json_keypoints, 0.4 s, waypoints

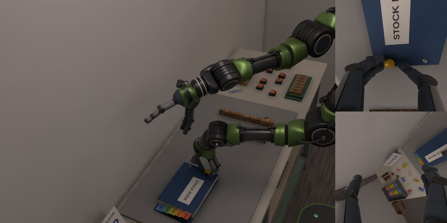R 610 484 430, 47 42 -78, -47 -62 -62, 126, tips 0 -75 145, 12 74 147, -12 74 146. L 562 319 68, -5 0 -100, 97 -22 -5, 30, tips 0 24 145, 12 -23 146, -12 -23 147. Base. Camera 97 1275 1243, 42 -65 -63, -88 -47 -10
{"right": {"points": [553.0, 434.0, 523.0, 644.0, 529.9, 475.5, 575.2, 438.8, 384.4], "thumb": [0.0, -75.0, 145.4], "index": [11.5, 73.7, 146.5], "middle": [-11.5, 74.3, 146.5]}, "left": {"points": [567.5, 318.7, 187.6, 586.0, 313.7, 66.6, 537.6, 324.6, 68.9], "thumb": [0.0, 23.8, 145.3], "index": [11.5, -22.9, 146.1], "middle": [-11.5, -23.0, 146.8]}, "base": [0.0, 0.0, 0.000]}

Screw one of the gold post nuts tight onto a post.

{"right": {"points": [554.4, 435.0, 523.4, 644.9, 530.7, 474.5, 575.5, 438.8, 384.5], "thumb": [0.0, -74.8, 145.3], "index": [11.5, 74.0, 146.4]}, "left": {"points": [565.3, 319.4, 184.3, 586.5, 318.1, 63.6, 536.3, 321.5, 65.2], "thumb": [0.0, 23.7, 145.4], "index": [11.5, -23.0, 146.0], "middle": [-11.5, -23.1, 146.7]}, "base": [-0.2, 0.5, 0.000]}
